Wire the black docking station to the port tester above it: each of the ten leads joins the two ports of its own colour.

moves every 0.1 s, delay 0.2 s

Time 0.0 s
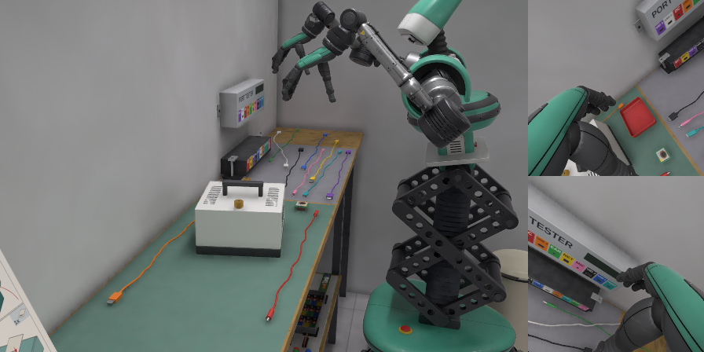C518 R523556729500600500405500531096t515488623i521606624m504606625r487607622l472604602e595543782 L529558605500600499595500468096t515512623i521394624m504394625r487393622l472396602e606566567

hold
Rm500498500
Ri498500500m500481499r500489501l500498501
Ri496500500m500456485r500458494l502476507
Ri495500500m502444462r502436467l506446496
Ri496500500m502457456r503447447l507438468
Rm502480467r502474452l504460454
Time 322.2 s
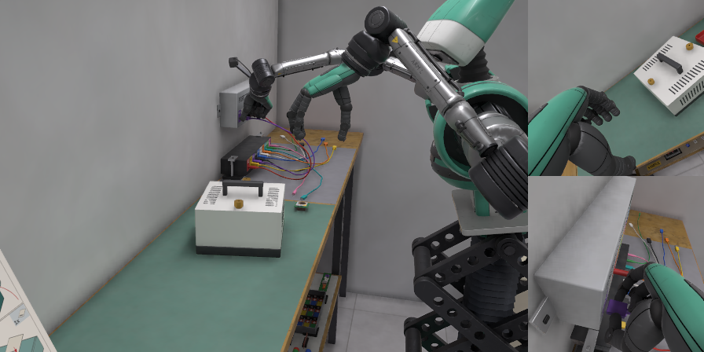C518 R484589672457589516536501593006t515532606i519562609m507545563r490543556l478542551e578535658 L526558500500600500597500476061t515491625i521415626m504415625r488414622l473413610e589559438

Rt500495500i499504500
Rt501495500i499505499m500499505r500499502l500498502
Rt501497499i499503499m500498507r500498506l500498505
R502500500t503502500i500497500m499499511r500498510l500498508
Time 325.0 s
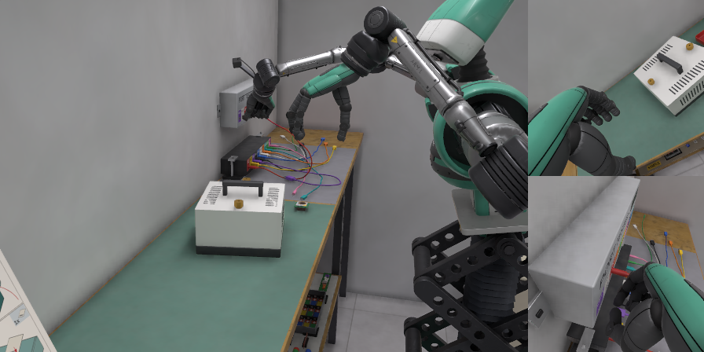C518 R486589672457589514531500595000t518538606i519556608m506544574r490540566l479539559e580534661 L526558500500600500597500476061t515491625i521415626m504415625r488414622l473413610e589559438

hold
hold
hold
hold
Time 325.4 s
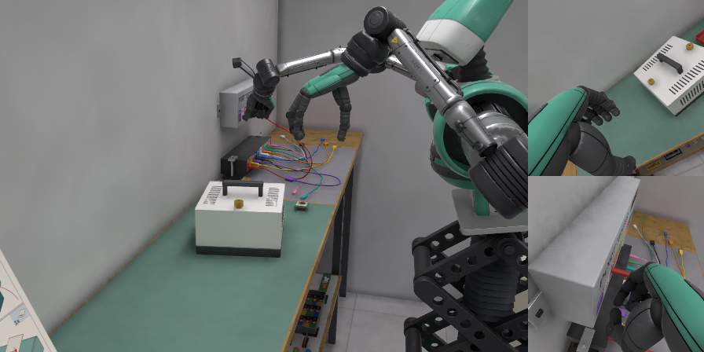C518 R486589672457589514531500595000t518538606i519556608m506544574r490540566l479539559e580534661 L526558500500600500597500476061t515491625i521415626m504415625r488414622l473413610e589559438

hold
hold
hold
hold
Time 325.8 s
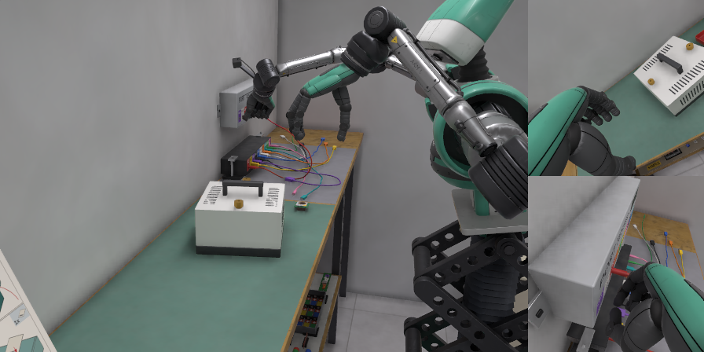C518 R486589672457589514531500595000t518538606i519556608m506544574r490540566l479539559e580534661 L526558500500600500597500476061t515491625i521415626m504415625r488414622l473413610e589559438

hold
hold
R505499497t500496500i500504500
R511499492500501500500t500495500i499505500
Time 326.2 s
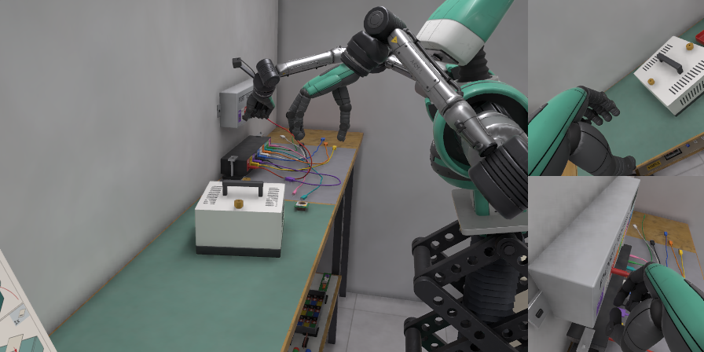C518 R486589672457589514531500595000t518538606i519556608m506544574r490540566l479539559e580534661 L526558500500600500597500476061t515491625i521415626m504415625r488414622l473413610e589559438

R521499485500502500500
R529503478500505500500
R534512473500510500500i500501500
R535521471500514500500
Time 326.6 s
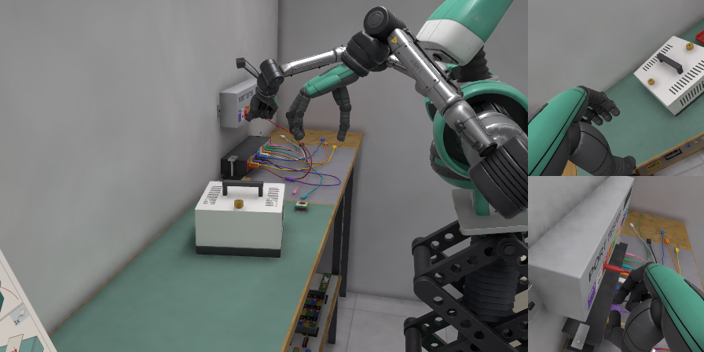C518 R492589668457589515533500594004t518534606i518561608m506544574r490540566l479539559e584532663 L526558500500600500597500476061t515491625i521415626m504415625r488414622l473413610e589559438

R535529473500516499500
R534533477500516499500
R532537483500515499500
R530539489499513499500e493514499
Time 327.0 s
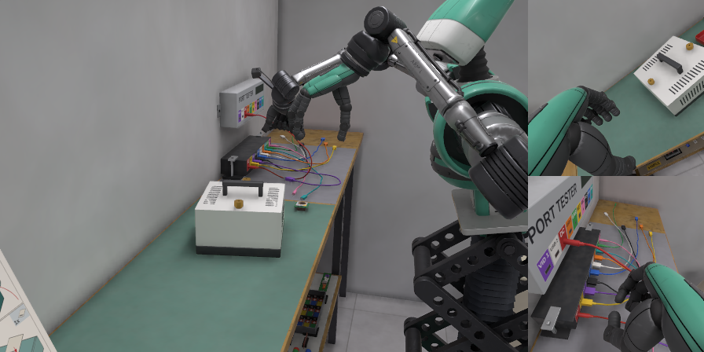C518 R506598657460589523551500586004t518533606i518561608m506544574r490540566l479539559e582534663 L526558500500600500597500476061t515491625i521415626m504415625r488414622l473413610e589559438

R527541495499512500500e495514501
R524541499500510500500
R518539502500507499500
R512534504500505499500
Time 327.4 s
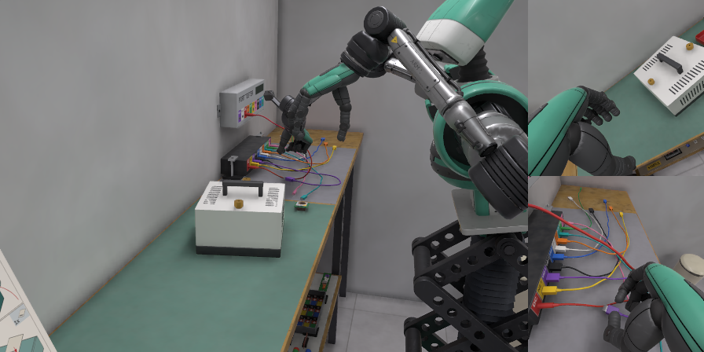C518 R518614653465589530566500575004t518533606i518561608m506544574r490540566l479539559e580540663 L526558500500600500597500476061t515491625i521415626m504415625r488414622l473413610e589559438

R506525505
R502516504
R500508503
hold
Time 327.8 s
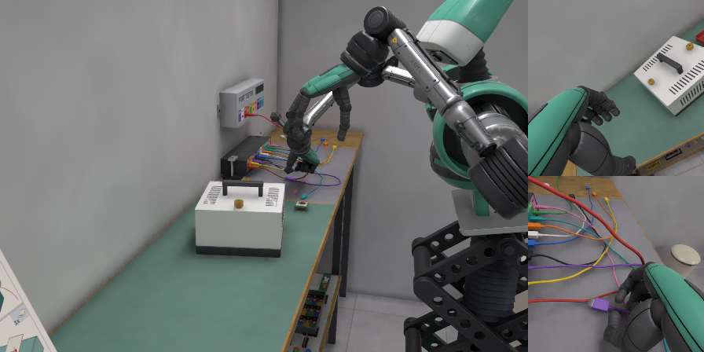C518 R523627655467589532570500572004t518533606i518561608m506544574r490540566l479539559e578546663 L526558500500600500597500476061t515491625i521415626m504415625r488414622l473413610e589559438

hold
hold
R501501501500498501500
R503504503500496501500
R505508506500493501500
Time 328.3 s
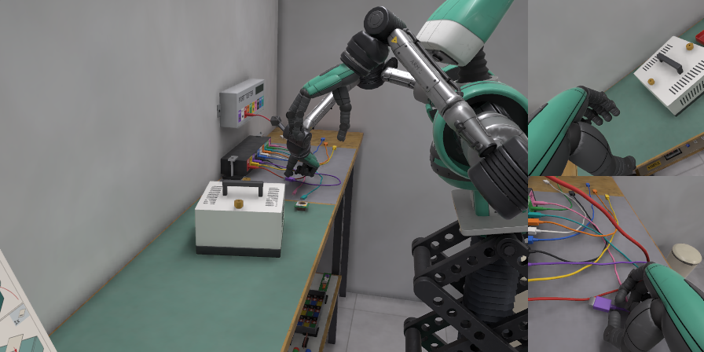C518 R523629655467589532570500572004t518533606i518561608m506544574r490540566l479539559e579546664 L526558500500600500597500476061t515491625i521415626m504415625r488414622l473413610e589559438

R505511507500491501500
R504511506501493501500
R502510503
R501509501500499500500
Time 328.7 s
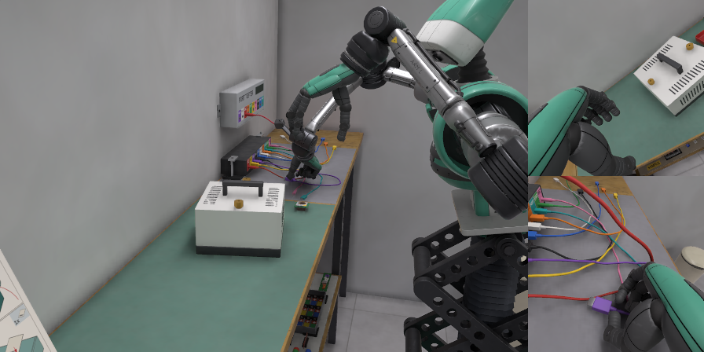C518 R524632657463588529562501579004t518533606i518561608m506544574r490540566l479539559e581547667 L526558500500600500597500476061t515491625i521415626m504415625r488414622l473413610e589559438

R500507500
R500504500e500505501
Re501504502
hold
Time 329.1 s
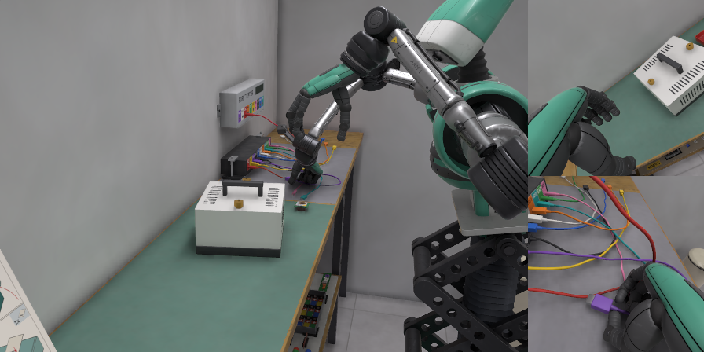C518 R525636658462588528561500580004t518533606i518561608m506544574r490540566l479539559e581548667 L526558500500600500597500476061t515491625i521415626m504415625r488414622l473413610e589559438

Rt500499500
Rt500503500i500498500
Rt500505500i500496500
hold
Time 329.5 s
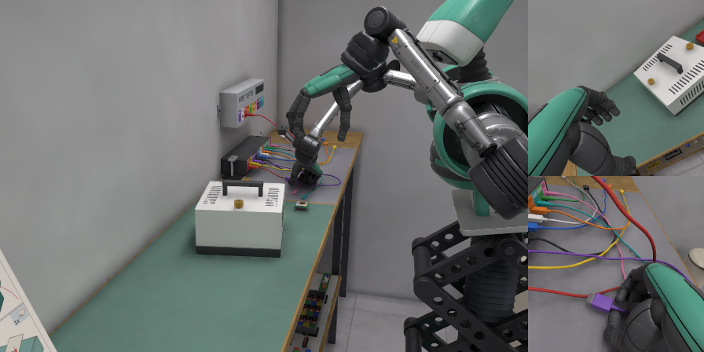C518 R525636658462588528560500580004t518533606i518561607m506544574r490540566l479539559e581549667 L526558500500600500597500476061t515491625i521415626m504415625r488414622l473413610e589559438

Ri500496500
Ri500496500
Ri500496500
Rt499499500i500498500
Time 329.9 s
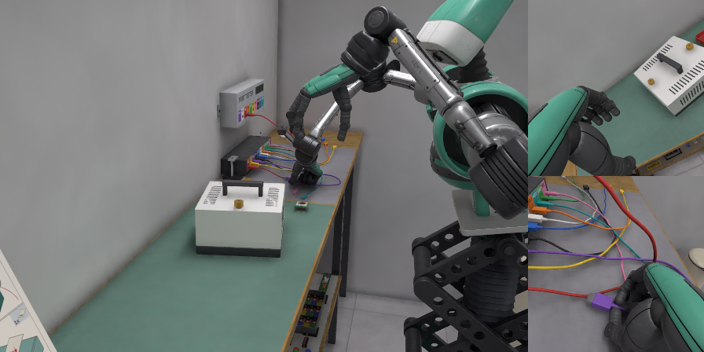C518 R525636658462588528560500580000t518538606i518557607m506543574r490540566l479539559e581549667 L526558500500600500597500476061t515491625i521415626m504415625r488414622l473413610e589559438

Rt500500499
Rt500503498i501496498m500500497r500500498l500500498
Rt500506497i501494497r500500497
Rm500500497l501500497
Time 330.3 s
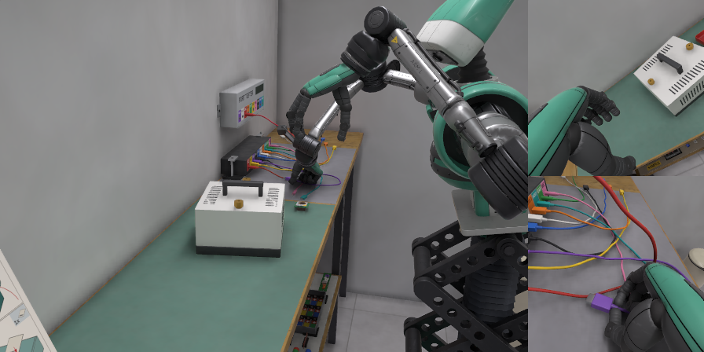C518 R525636658462588528561500580000t518537606i519555607m506543574r490540566l479539559e581549667 L526558500500600500597500476061t515491625i521415626m504415625r488414622l473413610e589559438

Rt500503499i500497499m500500497r500500497
R500500500t500502499m500500497r500500497l501501498
Rm500500497l500500498
Rm500500497r500500497l500500498
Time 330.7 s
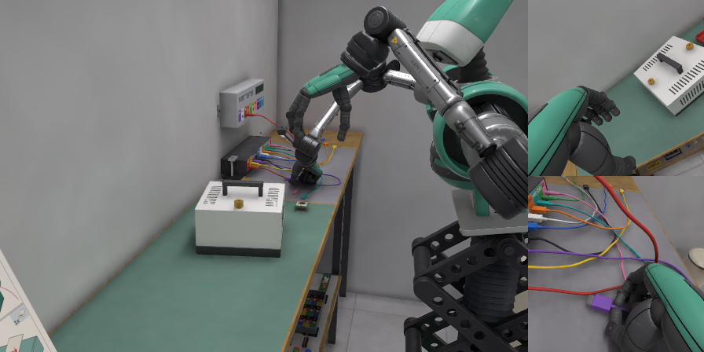C518 R525636658462588528561500580000t518538605i519554607m506544570r490540562l479539556e581549667 L526558500500600500597500476061t515491625i521415626m504415625r488414622l473413610e589559438

Rt500502499i500498499r500501498l500500498
Rm500501498
Rl500501499
R500500500r499501500l500501500
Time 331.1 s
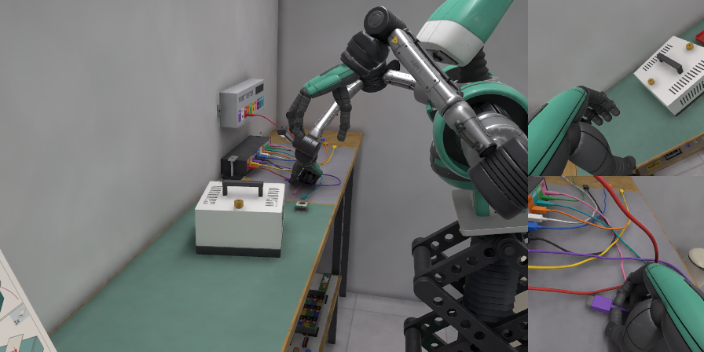C518 R525636658462588528561500580000t518538606i519554607m506544566r491541559l479540553e581549667 L526558500500600500597500476061t515491625i521415626m504415625r488414622l473413610e589559438

R500497500m500500501
R500494500
R500490500
R500489500
R500490500
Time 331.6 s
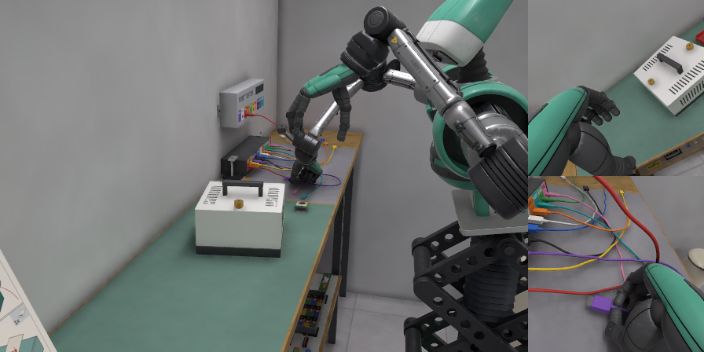C518 R525634658462588528561501580000t518538606i519554607m506544567r490541559l478541554e581548668 L526558500500600500597500476061t515491625i521415626m504415625r488414622l473413610e589559438

R500492500
R500495500
hold
hold
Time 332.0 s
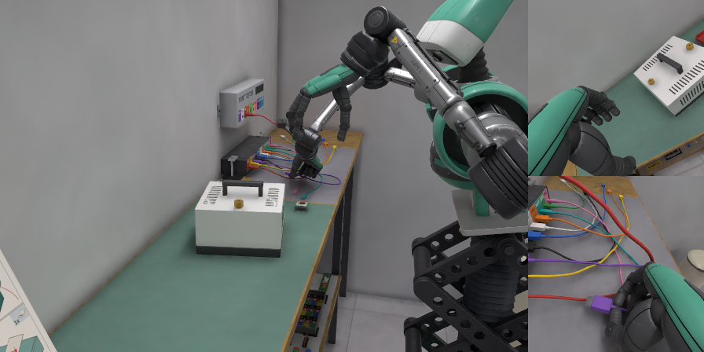C518 R525630658462588528561501580000t518538606i519554607m506544567r490541559l478541554e582546668 L526558500500600500597500476061t515491625i521415626m504415625r488414622l473413610e589559438

hold
R499495496t500504498i501496498
R497489492t500505498i501495498m500500498r500501498l500500499
R492479488501498500500m500500497l500500498
R488470488501497499500r500501498l500501498
R484461493503494499500m500501498r500501498
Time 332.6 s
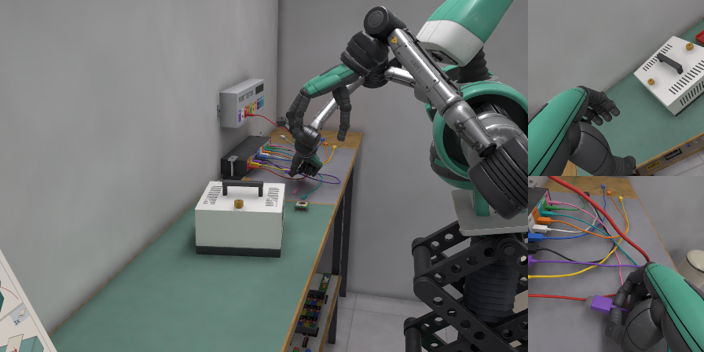C518 R524627656462588528560500580000t518538606i519554607m506544566r490542558l478541553e582544667 L526558501500600500597500476061t515491625i521415626m504415625r488414622l473413610e589559438

R482457500504491498500i501495497
R480456506505490498500t501505497
R479458511505490498500
R476462514504491498500
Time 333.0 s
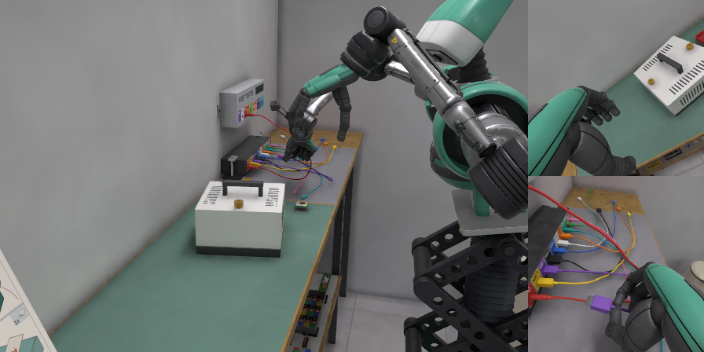C518 R517611654461588528552496585000t518538606i519554607m506545563r490543556l478542551e582537665 L526558500500600500597500476061t515491625i521415626m504415625r488414622l473413610e589559438

R474465517504492499500
R473469520504492499500
R474473522504493499500t500507497i501494497e502490496
R474482521503495500500t500508496i501493496
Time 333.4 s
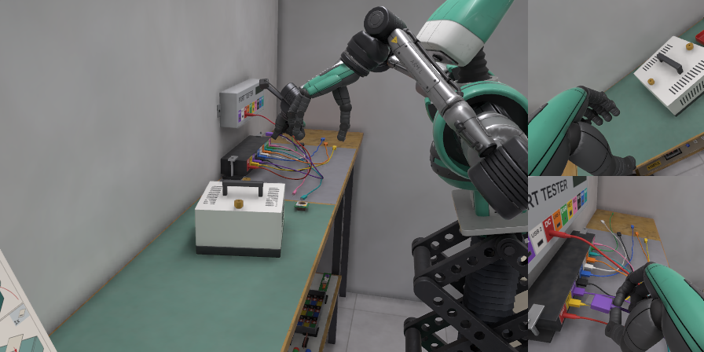C518 R506596660460587528541489591000t518538606i519554607m506545563r490543556l478542551e584532664 L526558500500600500597500476061t515491625i521415626m504415625r488414622l473413610e589559438

R475489519502497501500t501509495i502492495
R480497514t501510495i502490495
R486500510t501511494i501489494
R493502505t501510495i499491495l500500499
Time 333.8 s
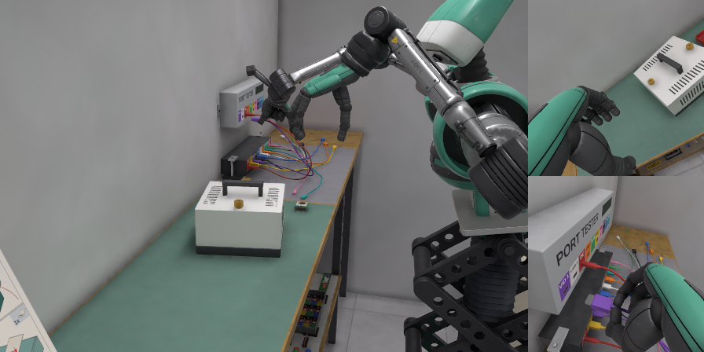C518 R496589669459587529535486593000t518538606i521553607m506545563r490543556l478542551e582531662 L526558500500600500597500476061t515491625i521415626m504415625r488414622l473413610e589559438

Rt501507497i500494497m500500499
Rt501506497i499495497
hold
hold
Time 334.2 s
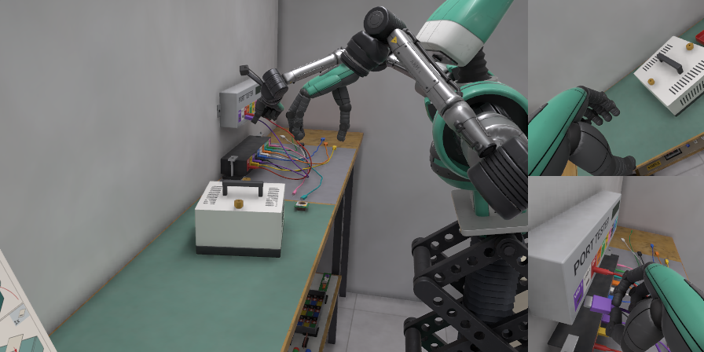C518 R493590670459586529535486593000t517538606i520553608m506545563r490543556l478542551e581532661 L526558500500600500597500476061t515491625i521415626m504415625r488414622l473413610e589559438

hold
R499499500499500498500
R498499500498501495500
R496499501497503492500
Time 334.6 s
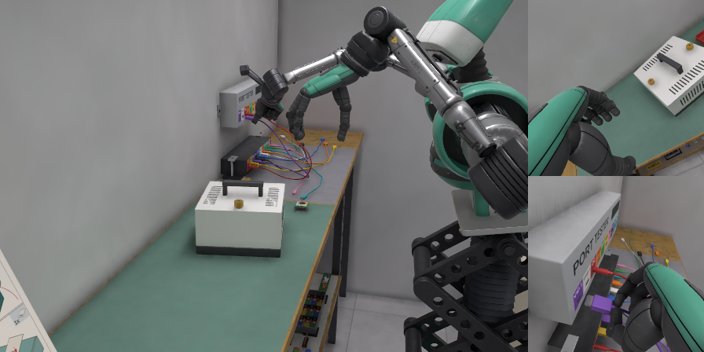C518 R493590670459587529534486593000t517538606i519553608m507545562r490543556l478542550e581532661 L526558500500600500597500476061t515491625i521415626m504415625r488414622l473413610e589559438

R495500502497504490500
R496500501497503492500
R497499500498502494500
R499499500
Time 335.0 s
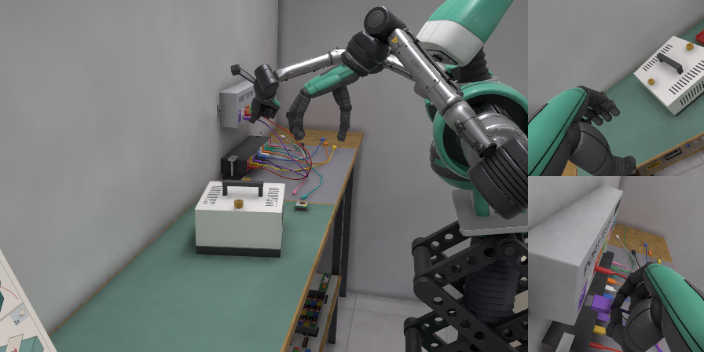C518 R492590671472592526537485592000t517538606i519553608m507545562r490543556l478542550e577534656 L525558500500600500597500476061t515491625i521415626m504415625r488414622l473413610e589559438

hold
hold
hold
R499500501501501501500
R498500502502501501500
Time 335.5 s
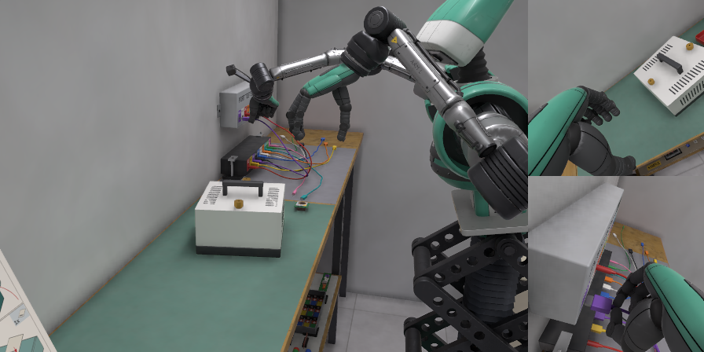C518 R491590671474593526537485592000t517538606i519553608m507545562r490543556l478542550e576535655 L526558500500600500597500476061t515491625i521415626m504415625r488414622l473413610e589559438

R497500502
R497500502
R497500501
Rt502507496i502493496
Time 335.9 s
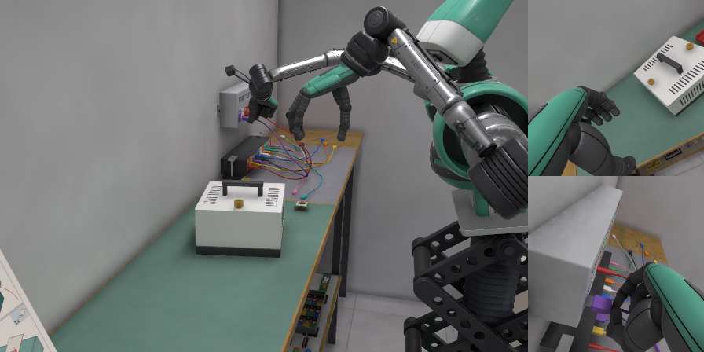C518 R491590672474593527538484591000t517538606i519554608m507545562r490543556l478542550e575535654 L526558500500600500597500476061t515491625i521415626m504415625r488414622l473413610e589559438

Rt502509496i502492496
Rt502510495i502491495
Rt502511494i500490494
Rt502512493i499489493
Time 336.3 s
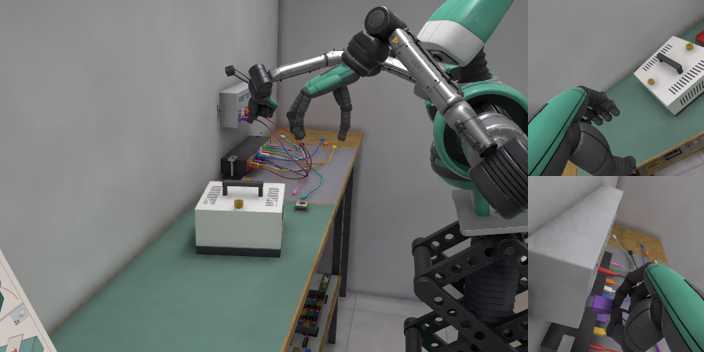C518 R491590672474593527538484591000t517539606i521553608m507545562r490543556l478542550e575535654 L526558500500600500597500476061t515491625i521415626m504415625r488414622l473413610e589559438

hold
Ri498488493
R498499498501500500500i500488492
hold
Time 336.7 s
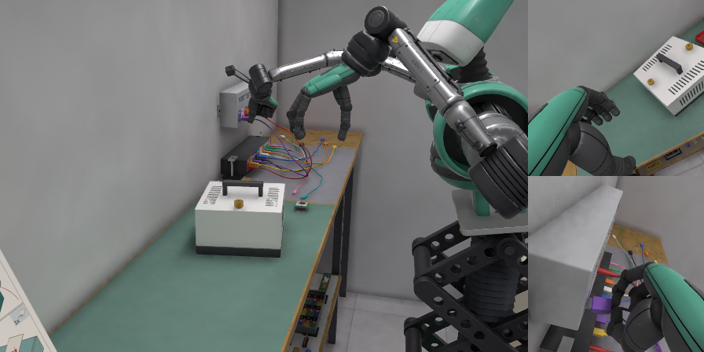C518 R491590672474593527539484591000t516540606i521553608m507545562r490543556l478542550e575535654 L526558501500600499597500476061t515491625i521415626m504415625r488414622l473413610e589559438

hold
hold
R497500499500501500500
R495500498500502500500t505518488i504482487m500500501l501500501
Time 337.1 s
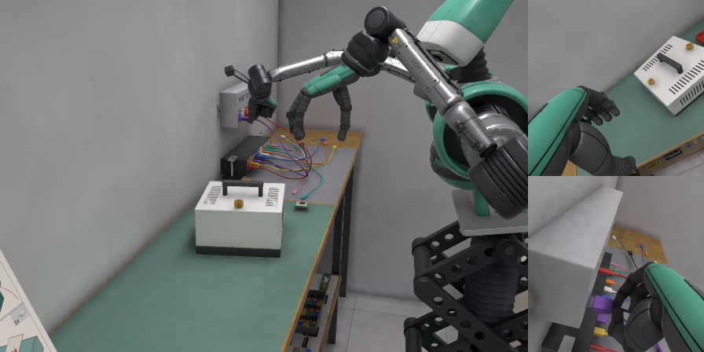C518 R490590672474592528539483591000t515540606i519553608m507545562r490543556l478542550e574535654 L526558500500600500597500476061t515491625i521415626m504415625r488414622l473413610e589559438

R492499499500504500500t506522484i505479483
R490499500500505501500i505478483
R490500501500504501500t506522484
R489500502500503501500
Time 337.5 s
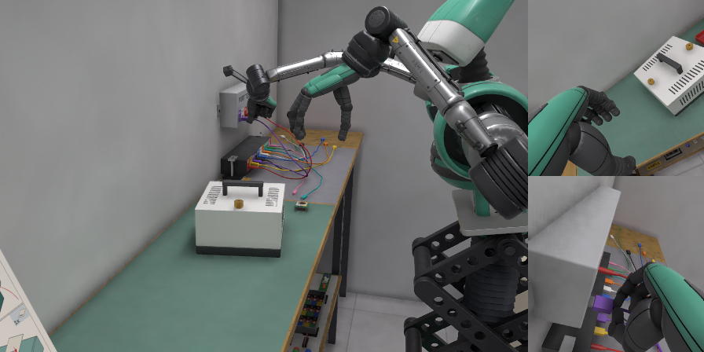C518 R489590671475592529543483589000t515540606i519554608m507545563r490543556l478542551e572537650 L526558500500600500597500476061t515491625i521415626m504415625r488414622l473413610e589559438

hold
hold
hold
R497500501
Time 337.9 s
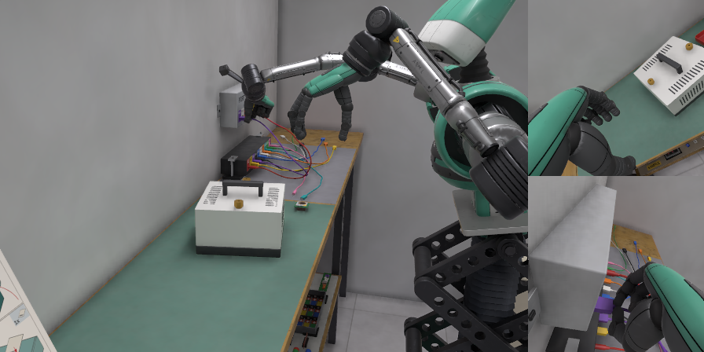C518 R488590672476592530546483587000t515540606i519554608m507545563r490543556l478542551e570538648 L526558500500600500597500476061t515491625i521415626m504415625r488414622l473413610e589559438

R500500501t505514490i503485489m500500502r500499502l501499501
R501500501t503500498i500501497m500499504r500496504l500499503
Rt502488501i498512499m500499507r500498508l501497506
Rt502487502i498514500m500500506r500499507l501498507
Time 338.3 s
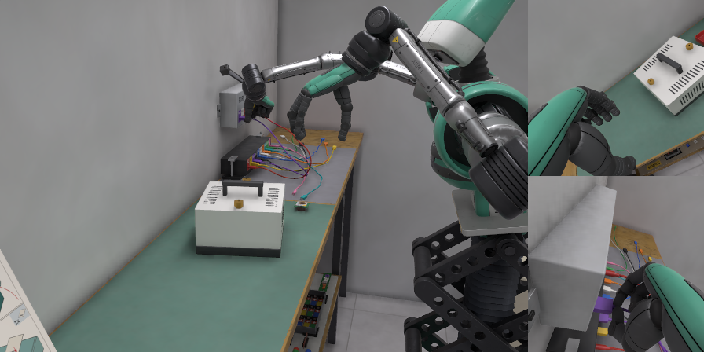C518 R488590672475592530546483587000t515540606i519554608m507545564r490542557l479541552e571537650 L526558500500600500597500476061t515491625i521415626m504415625r488414622l473413610e589559438

R500498500t502486503i498513501r500500505l500499505
R500494500t503488502i499505501m500500502l500500502
R501490500499500501500t503492500m500499504r500500501l500500501
R505488499496501506500t500500499i500499500r500500501
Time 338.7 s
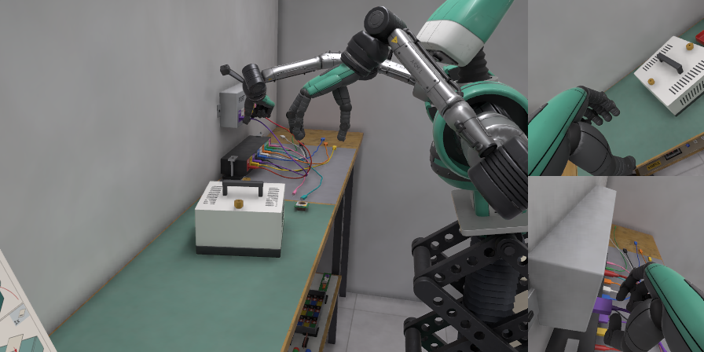C518 R489589672475592530546483587014t517527607i517568607m507545571r490540565l479539559e571537650 L526558500500600500597500476061t515491625i521415626m504415625r488414622l473413610e589559438

R509487500493501511500t499504499i500499500
R509489500493501512500
R507492500495500509500
R503497499497500505500
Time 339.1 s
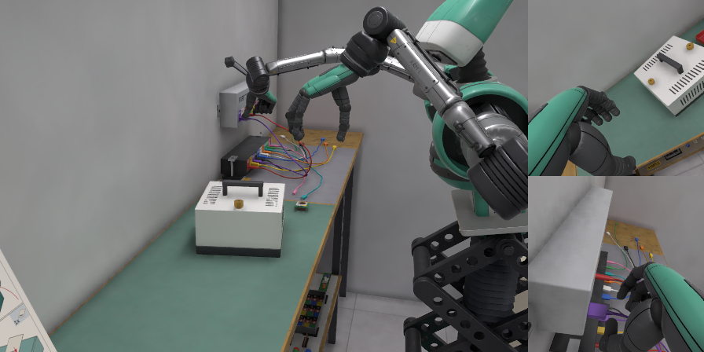C518 R490584672466591525548494587015t517525607i517567608m507544574r490540566l479539559e578533657 L526558500500600500597500476061t515491625i521415626m504415625r488414622l473413610e589559438

Rt500501500
hold
hold
R501495501t500501500i500498500
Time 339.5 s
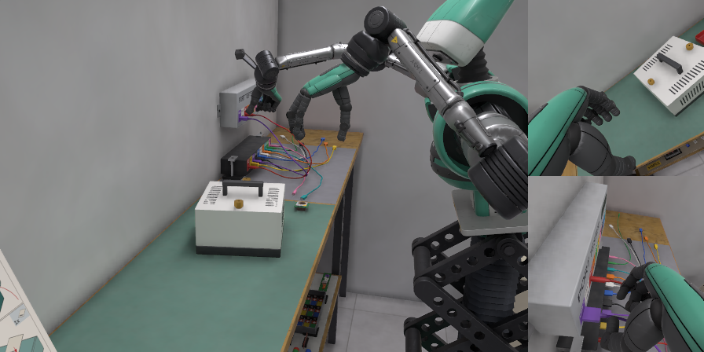C518 R491583671460589522548500587013t517527606i517567608m507544574r490540566l479539559e580532659 L526558500500600500597500476061t515491625i521415626m504415625r488414622l473413610e589559438

R501490501t500502499i500497499
R500482500t500501500i500498500
R500477499t500503499i500497499m500500499r500500499
R500479499t500500501i500500501m499500500r500500501
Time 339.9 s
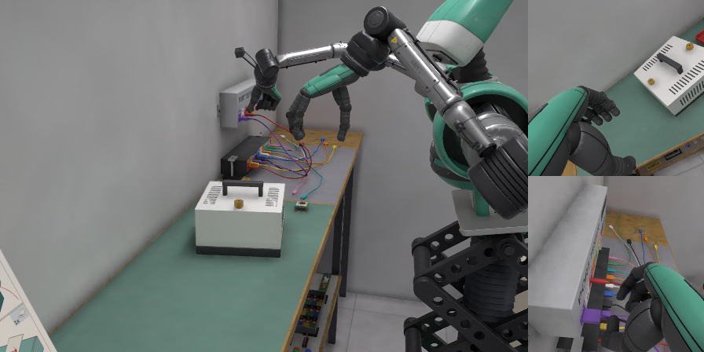C518 R492580671460589522548500587011t517528606i517565607m507544574r490540566l479539559e580531659 L526558500500600500597500476061t515491625i521415626m504415625r488414622l473413610e589559438

R500486500r500500501
Rm500500501r500500501
R500498500
hold
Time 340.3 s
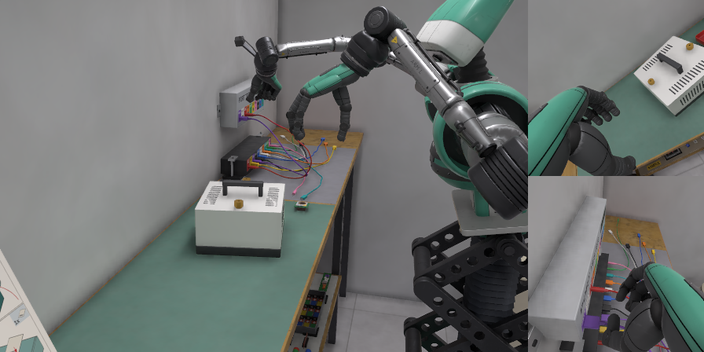C518 R491573671460589522549500587010t517529607i518565608m506544574r490540567l479539559e580529658 L526558500500600500597500476061t515491625i521415626m504415625r488414622l473413610e589559438

hold
B500497500
B500488499
B501474498
B501461498
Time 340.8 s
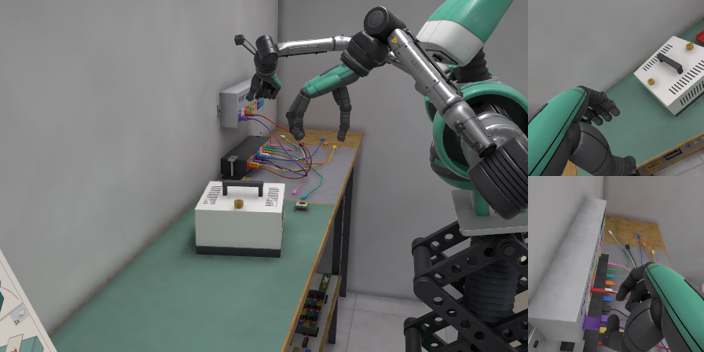C518 R491573671460589522549500587010t517529607i518565608m506544574r490540567l479539559e581529659 L526558501500600500597500476061t515491625i521415626m504415625r488414622l473413610e589559440

B501451497
B501443496
B501440496
B501440497
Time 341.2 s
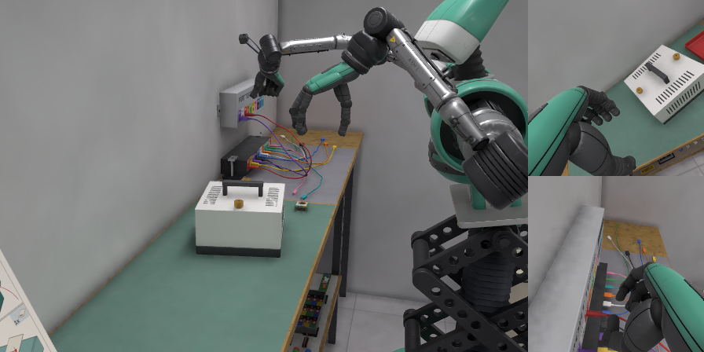C518 R496573690461589522549500587010t517529607i518565608m506544574r490540567l479539559e586529679 L529558519500600500597500475061t515491625i521415626m504415625r488414622l473413610e592559459

B501444497
B501450497
R500499499 B501459497
B501471498
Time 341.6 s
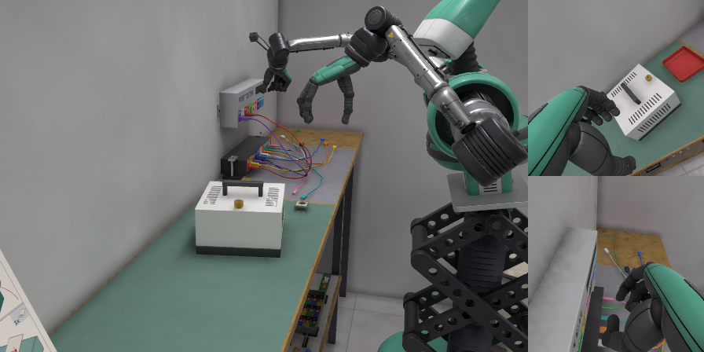C518 R504573718461589522550500587010t517529607i518565608m506544574r490540567l479539559e592529702 L535558547500600499597500474061t515491625i521415626m504415625r488414622l473413610e596559482

B500485499
hold
hold
hold
